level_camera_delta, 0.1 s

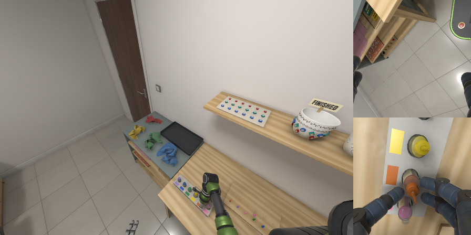R 184 982 259, 4 99 9, 43 -10 90, 20, tips 0 -19 145, 12 18 146, -12 18 146. L -217 833 43, 3 88 48, -4 48 -88, 126, tips 0 75 145, 12 -74 147, -12 -74 147. Base. Camera 1845, 0 65 76, 100 0 0

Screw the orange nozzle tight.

R501499500498426499501t500500500i500500500m500500500
